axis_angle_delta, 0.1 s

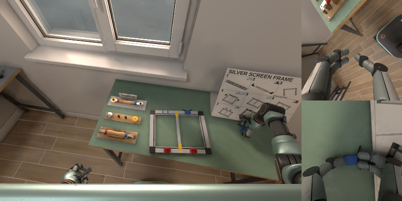R 459 -549 0, 7 -1 -100, 94 -34 7, 26, tips 0 -23 129, 12 20 130, -12 20 130. L 204 297 102, 40 12 -91, -70 -61 -38, 12, tips 0 15 146, 12 -14 146, -12 -14 146. Base. Head 0 56. Camera 122 -1 801, 56 0 -83, 0 -100 0

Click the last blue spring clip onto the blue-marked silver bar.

right position: 0.1 0.0 0.9; rotation: -0.54 -0.53 0.65 0.4; gripper: 1.1; thumb: 0.0 0.5 -0.2; index: 0.0 -0.6 -0.2; middle: 0.0 -0.5 -0.2
left position: 0.0 0.0 0.0; rotation: -0.82 -0.58 0.00 0.1; thumb: 0.0 -0.1 0.0; index: 0.0 0.0 0.0; middle: 0.0 0.0 0.0
base: 0.0 0.0 0.0
